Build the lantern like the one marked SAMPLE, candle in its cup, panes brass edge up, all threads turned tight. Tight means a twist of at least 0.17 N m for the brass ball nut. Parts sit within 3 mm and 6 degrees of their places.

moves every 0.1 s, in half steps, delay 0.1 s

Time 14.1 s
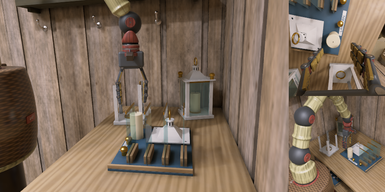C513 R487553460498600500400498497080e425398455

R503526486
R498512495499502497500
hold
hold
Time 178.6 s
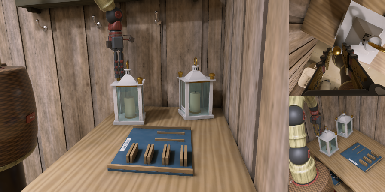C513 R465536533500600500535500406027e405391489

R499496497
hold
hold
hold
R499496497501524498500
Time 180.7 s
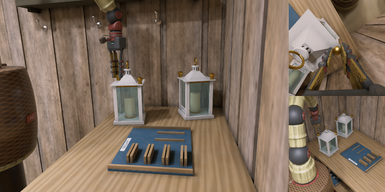C513 R465536533499600499433500574023e406391489

R497494498499620497500
R497494498498620499500
R498494499500618500500
R498494499500618500500
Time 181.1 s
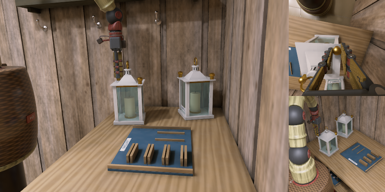C513 R465536532500600500509500600023e406391489

R498494499500620500500
R498494499500620500500
R498494499501620498500
R499494497499622497500
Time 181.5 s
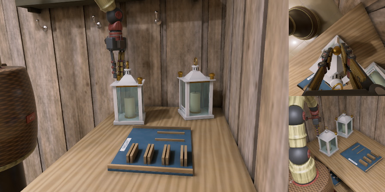C513 R465536533499600500579501562024e406391489

R499494497501618498500
R498496499500592500500
R499496497500562500500
R499496497500530500500
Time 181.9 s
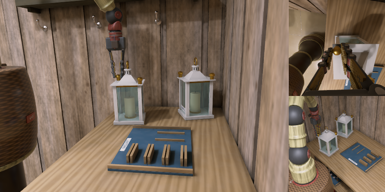C513 R465536533500600500600500491024e405391489

R499496497500512500500
hold
hold
R499496497501522498500
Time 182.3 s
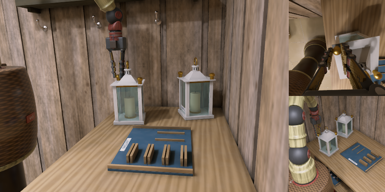C513 R465536533499600500597501477023e406391489

R499496497501542498500
R499496497500548500500
R499494497500544500500
R499494497500544500500
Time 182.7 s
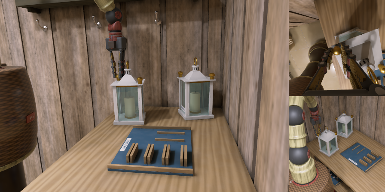C513 R465536533500600500591500458024e406391489

R499494497500540500500
R499494497500526500500
hold
hold
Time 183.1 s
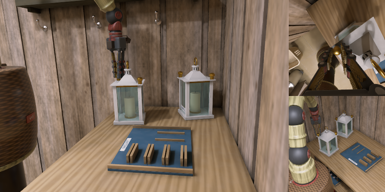C513 R465536533500600500577500436023e406392489

hold
R499494497501500498521
hold
hold
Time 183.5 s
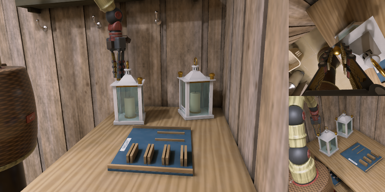C513 R465536533500600500576500436023e406391489

R499494497500500500500
hold
hold
hold
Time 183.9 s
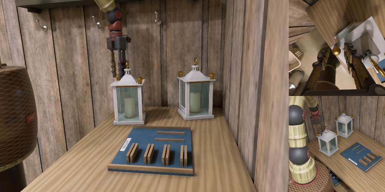C513 R465536533500600500576500435044e406391489

hold
R497490498
R497480496
R497460496
R497436496
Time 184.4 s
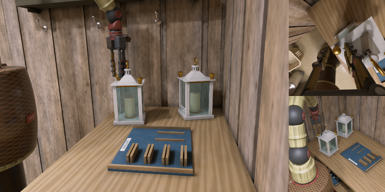C513 R465535533500600500576500435044e405391488

R495414497
R491402495
R482402487500500500536
R472406477
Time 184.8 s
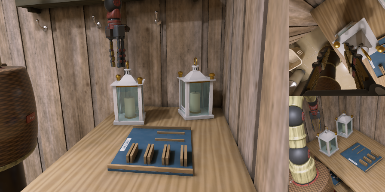C513 R464520532500600501576500435044e398383484

R455420466
R442434456
R430450449
R423464445
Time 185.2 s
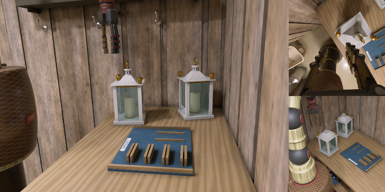C513 R457504526501600501576500435057e386374475

R421476444
R425486446
R433492451
R445496460
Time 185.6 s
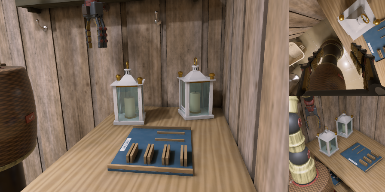C513 R442499516501600501576500435080e372368465

R459496470
R474496481
R486496488
R492498493
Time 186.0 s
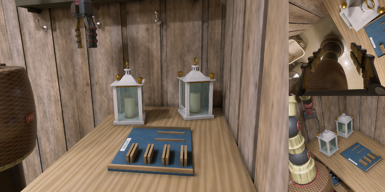C513 R433498510501600501576500435080e365366460

hold
hold
hold
hold
